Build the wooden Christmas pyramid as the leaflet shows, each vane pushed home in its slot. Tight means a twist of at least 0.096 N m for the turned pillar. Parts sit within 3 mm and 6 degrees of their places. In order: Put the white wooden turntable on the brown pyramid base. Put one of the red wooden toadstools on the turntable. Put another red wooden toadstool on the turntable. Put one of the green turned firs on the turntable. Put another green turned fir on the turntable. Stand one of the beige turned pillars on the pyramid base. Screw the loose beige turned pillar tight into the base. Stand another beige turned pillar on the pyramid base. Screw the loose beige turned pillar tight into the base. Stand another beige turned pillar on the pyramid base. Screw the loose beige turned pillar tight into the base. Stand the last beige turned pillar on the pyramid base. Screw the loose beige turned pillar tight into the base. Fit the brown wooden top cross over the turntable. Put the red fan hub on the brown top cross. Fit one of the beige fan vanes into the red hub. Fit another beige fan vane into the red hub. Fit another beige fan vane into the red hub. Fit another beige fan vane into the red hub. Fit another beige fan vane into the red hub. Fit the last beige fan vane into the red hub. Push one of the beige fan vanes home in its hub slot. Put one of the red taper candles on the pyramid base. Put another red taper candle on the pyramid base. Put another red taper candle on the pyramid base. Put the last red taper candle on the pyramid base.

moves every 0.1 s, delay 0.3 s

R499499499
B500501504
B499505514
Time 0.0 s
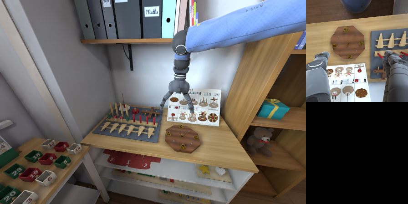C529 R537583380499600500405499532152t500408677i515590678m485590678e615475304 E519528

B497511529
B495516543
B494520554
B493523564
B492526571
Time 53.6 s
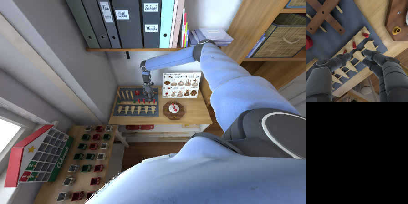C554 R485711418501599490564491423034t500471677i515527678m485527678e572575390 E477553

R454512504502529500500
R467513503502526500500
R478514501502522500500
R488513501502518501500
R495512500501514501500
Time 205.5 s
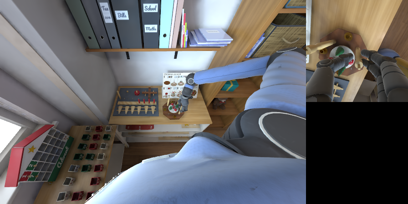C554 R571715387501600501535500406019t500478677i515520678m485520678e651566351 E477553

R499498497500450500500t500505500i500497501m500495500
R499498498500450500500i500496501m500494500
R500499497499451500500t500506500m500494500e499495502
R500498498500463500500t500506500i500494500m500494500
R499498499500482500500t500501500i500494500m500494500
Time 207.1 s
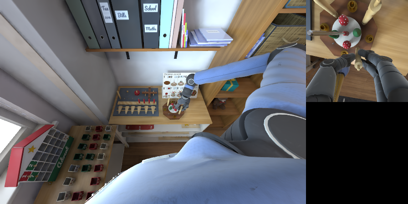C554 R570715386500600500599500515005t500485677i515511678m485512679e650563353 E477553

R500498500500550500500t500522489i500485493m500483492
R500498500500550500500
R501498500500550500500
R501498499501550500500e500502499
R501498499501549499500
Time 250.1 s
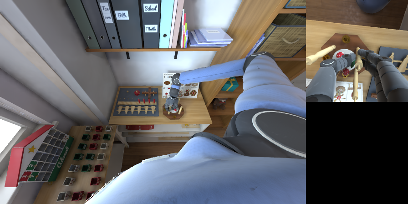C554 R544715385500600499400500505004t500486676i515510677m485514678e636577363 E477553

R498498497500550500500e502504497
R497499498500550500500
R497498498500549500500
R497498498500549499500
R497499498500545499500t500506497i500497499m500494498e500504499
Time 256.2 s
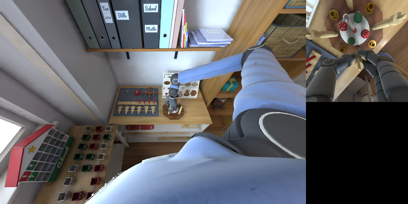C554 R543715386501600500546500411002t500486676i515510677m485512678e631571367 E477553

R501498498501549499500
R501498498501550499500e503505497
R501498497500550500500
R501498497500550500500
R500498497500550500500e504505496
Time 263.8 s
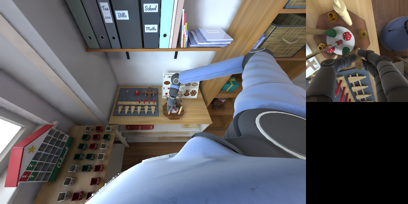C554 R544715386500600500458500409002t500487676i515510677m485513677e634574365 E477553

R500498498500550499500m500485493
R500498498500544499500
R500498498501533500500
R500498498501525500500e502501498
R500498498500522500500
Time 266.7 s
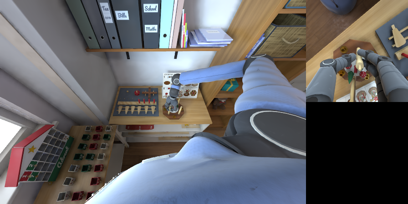C554 R544715384500600499423501564005t500486676i515510677m485517678e636579362 E477553

Ri500515501m500506500
R499499498i500506500m500499500
R499498498t500495500i500504500m500501500
R499491498t500491500i500505500m500505500
R499484499
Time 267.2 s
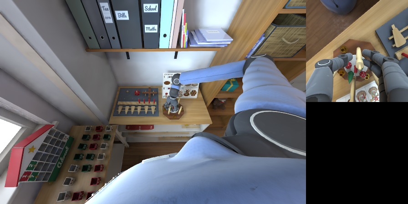C554 R544715385500600499423501564028t500476676i515526678m485527678e636579362 E477553

R495483497501500501500
R488487495502500501500
R476492493505497502500
R463495491508494504500t500500501e489505507
R455499495510489505500e484509509
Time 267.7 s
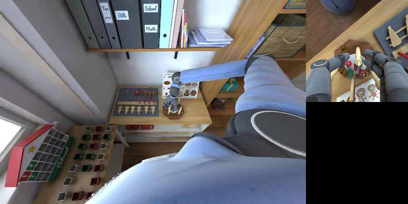C554 R543710384499600500423499564041t500467676i515531678m485531678e638578361 E477553

R454501504511485504500e481510511
R459503519512480502500e481509511
R465505534512476500500e482506511
R472506547511476499500e482504510
R477507555509478497500e480504511
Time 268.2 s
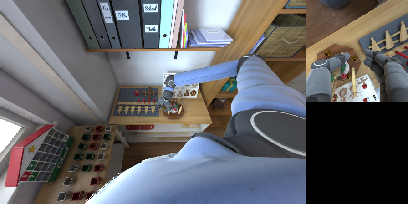C554 R523710384492599514413486548042t500467677i515531678m485531678e630581366 E477553

R481507559507482496500e476502513
R482508560505485496500e473502514
R483508560503489496500e470502515
R483508560502492496500e464503516
R483508560502494496500e460504516
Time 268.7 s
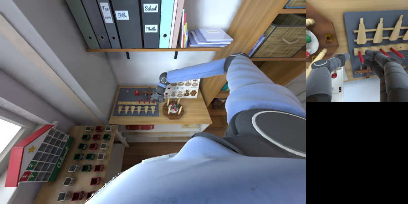C554 R509714411488596525401486509042t500467677i515532678m485531678e617583373 E477553

R482509560501496496500e454506516
R482510560499498497500e450508515
R481509559497499497500e443509514
R483509554495500497500e438509512
R485508548494501497500
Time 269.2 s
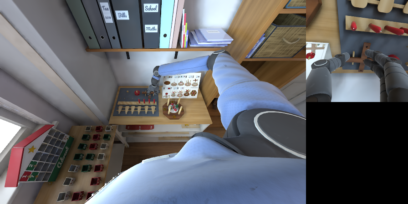C554 R500720443492596525400493496042t500467677i515532678m485531678e597584382 E477553

R488507538492503497500
R491506529491504497500e426507504
R494504520491504498500e427505502
R496501514491503498500
R498502505493503499500
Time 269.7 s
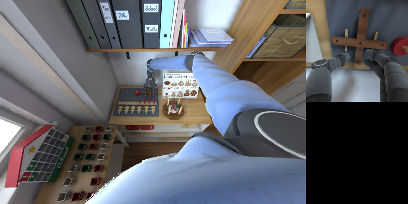C554 R493726468497599512400497498042t500467677i515532678m485531678e566589387 E477553

R498504500497502499500
R501504498
R501502497
R501499497500500500500
hold
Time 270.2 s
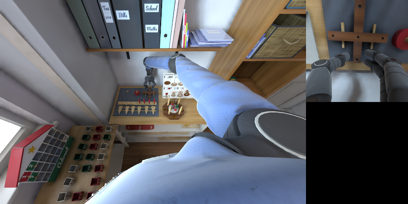C554 R492729473499600500400499503042t500467677i515532678m485531678e540592386 E477553

hold
R499506497
R498513496500499499500
R498515495
R499510496
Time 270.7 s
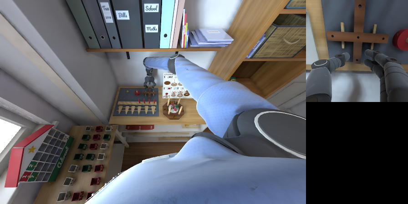C554 R492729473499600500400499503042t500467677i515532678m485531678e539593386 E477553

R500506497
R500501497t500505500i500496500m500496500
Rt500506500i500495500m500495500
R501498496t500506500
Rt500506500i500495500m500495500
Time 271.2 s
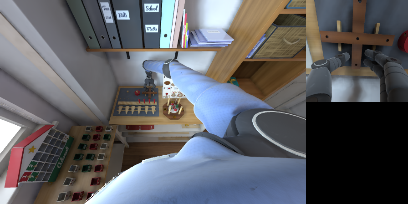C554 R491736473500600500400500502042t500467677i515531678m485531678e531599383 E477553

Rt500506500i500495500m500495500
Rt500506500m500495500
Rt500501500i500495500m500501500
Rt500504498i500498499m500497499
Rt500510496i500494498m500493498
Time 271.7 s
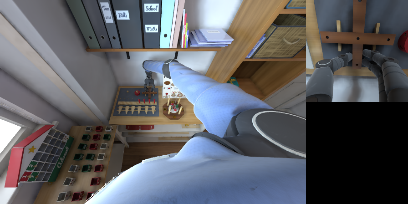C554 R491736473500600500400500502026t500476677i515524678m485525678e531599383 E477553

Rt500516494i500490496m500488496
Rt500516494i500489496m500487496
Ri500488496
R501496496
R501491496
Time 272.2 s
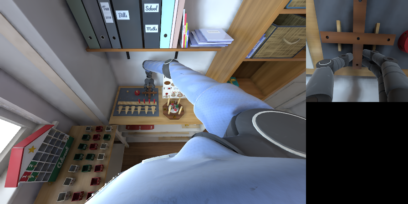C554 R491736473499600500400499502023t500478676i515523678m485524678e531599383 E477553

R501486496
R502484496497500499500
R503487495493500499500e442513484
R500483490492500500500e451509487
R501474484493500501500e497491502
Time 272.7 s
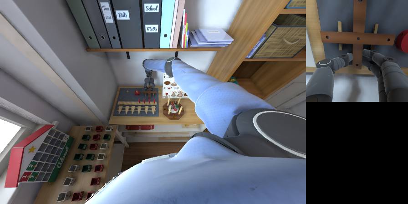C554 R491733473500600500400500502023t500478676i515523678m485524678e534596384 E477553

R509473477494499501500e534480513
R513479475497498502500e551482514
R511484477500498502500
R508486481502498502500
R505487482502498502500
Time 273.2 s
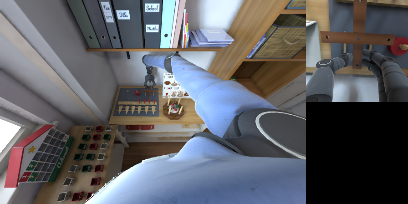C554 R493723468499599489400499500023t500478676i515523678m485524678e534591386 E477553

R505488482502498502500
R506487483503499502500
R510484480504498503500
R516477476507497503500
R521472473510496502500
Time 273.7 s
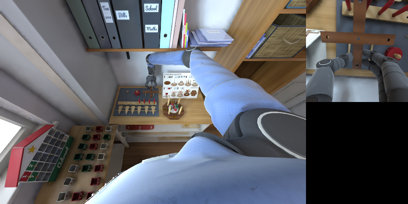C554 R496718458496600493400496497023t500478676i515523678m485524678e561583389 E477553

R499497497500500500500
hold
hold
hold
hold
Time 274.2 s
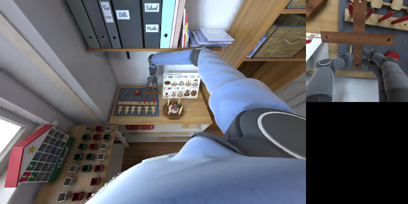C554 R498715453495600496400494495023t500478676i515523678m485524678e573581388 E477553

R498498489
R498496477
R500495467
R501494462
R500494459
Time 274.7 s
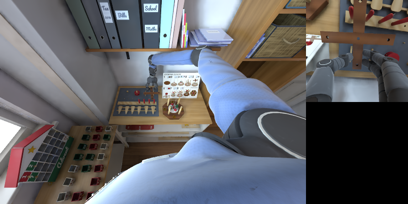C554 R498715451494600496400494495023t500478676i515523678m485524678e573581388 E477553

R501493458500499500500
R508487457501495499500e524492496
R516478456501491498500
R527468457501488499500
R535462459500486499500
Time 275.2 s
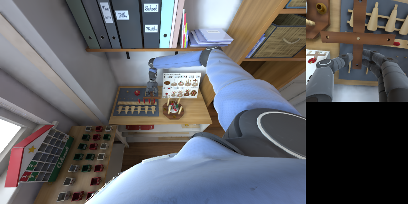C554 R498712431495600497400495494023t500478676i515523678m485524678e586581386 E477553

R540460461499485499500e547476485
R541460463499483500500e548474482
R543466464499482500500
R545472466500481499500
R544483472501480498500
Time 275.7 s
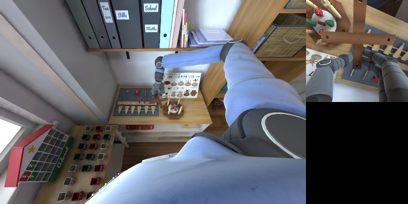C554 R514695410497600499405497470023t500478676i515523678m485524678e608570380 E477553

R541493480501480498500
R536500488500482498500
R529502494500486499500
R520503497499490499500
R512501499499494499500e507497495
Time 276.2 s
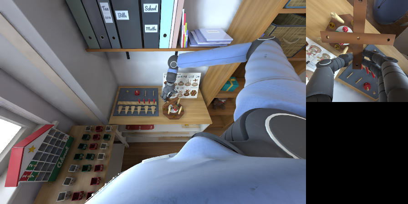C554 R537686397498600501421499439023t500478676i515523678m485524678e632562368 E477553

R505499499
hold
hold
hold
hold
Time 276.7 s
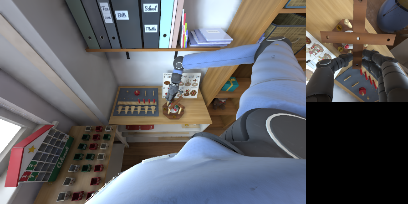C554 R545688396499600500429499429023t500478676i515523678m485524678e638561363 E477553

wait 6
R499499499
R498499499
hold
hold
hold
R503498511
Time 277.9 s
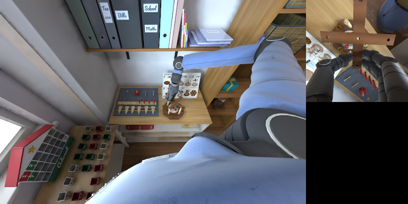C554 R544688396499600500429499430023t500478676i515523678m485524678e638561364 E477553

R505499523
R506499527500501500500
R505500524
R503501516500501499500
R502502508
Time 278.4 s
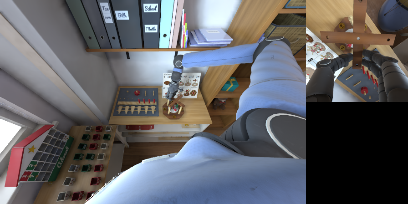C554 R546688402499600499429499430023t500478676i515523678m485524678e638561364 E477553

R501501503
R500500500
hold
hold
hold
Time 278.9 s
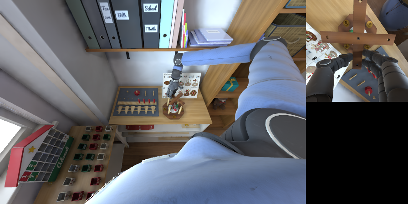C554 R547689409500600499428499430023t500478676i515523678m485524678e636561365 E477553

R499499498
R499500498
R499501498499500500500
R499501499
R499502499
R499503499
R500503498
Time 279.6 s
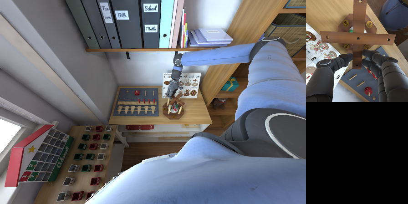C554 R547690409500600498428499430023t500478676i515523678m485524678e635562366 E477553

R500503498
R500503498
R500504499
R500504499e499499501
R499504498
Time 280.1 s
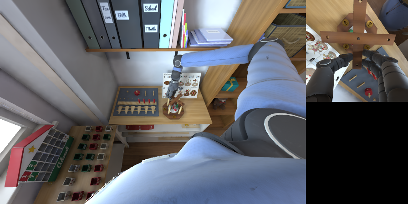C554 R547693409500600498428499430023t500478676i515523678m485524678e635563366 E477553

R498503499
R500504498
R500504498
R500504498
R500504499
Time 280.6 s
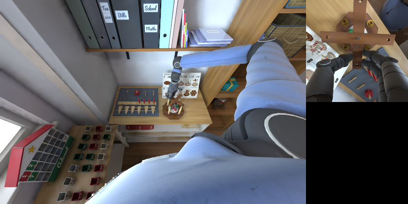C554 R547696409500600498428499430023t500478676i515523678m485524678e634563367 E477553

R500503499
R499503498
R499502498
R499501499
hold
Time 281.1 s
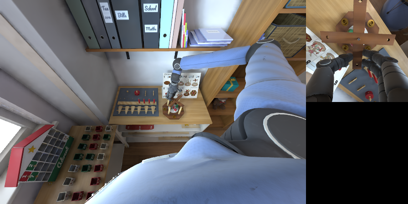C554 R547699409500600498428499430023t500478676i515523678m485524678e633564367 E477553

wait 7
R500498498
R501499498
hold
R500500499
R499501499
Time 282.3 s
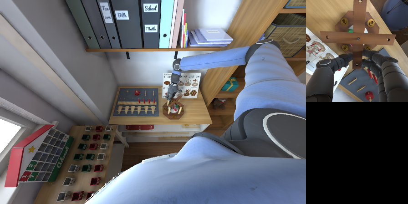C554 R547700409500600498428499430023t500478676i515523678m485524678e633565367 E477553

R499501499
R499502498
R499502498
R500503498
R500502499
